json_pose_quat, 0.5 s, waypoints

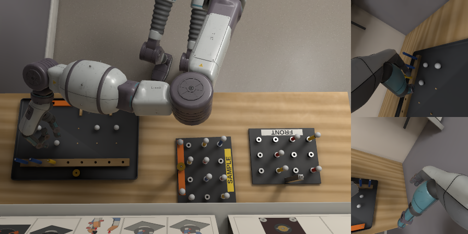R 735 -475 315, 0 0 -100, 98 -20 0, 119, tips 21 -14 152, 30 130 154, 6 130 155. L 762 -229 79, 26 35 -90, -90 42 -10, 15, tips 21 -34 153, 23 -83 155, 9 -55 92. Camera 854 236 1154, -26 -7 -96, -29 96 0
{"right": {"position": [0.735, -0.475, 0.315], "rotation": [0.001, 0.775, 0.632, 0.000], "gripper": 0.119, "thumb": [0.021, -0.014, 0.152], "index": [0.030, 0.130, 0.154], "middle": [0.006, 0.130, 0.155]}, "left": {"position": [0.762, -0.229, 0.079], "rotation": [0.210, -0.532, 0.817, 0.075], "gripper": 0.015, "thumb": [0.021, -0.034, 0.153], "index": [0.023, -0.083, 0.155], "middle": [0.009, -0.055, 0.092]}}

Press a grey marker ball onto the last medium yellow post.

{"right": {"position": [0.734, -0.474, 0.316], "rotation": [0.001, 0.775, 0.632, 0.001]}, "left": {"position": [0.762, -0.228, 0.063], "rotation": [0.210, -0.531, 0.818, 0.070], "thumb": [0.020, -0.033, 0.153], "index": [0.022, -0.083, 0.155]}}
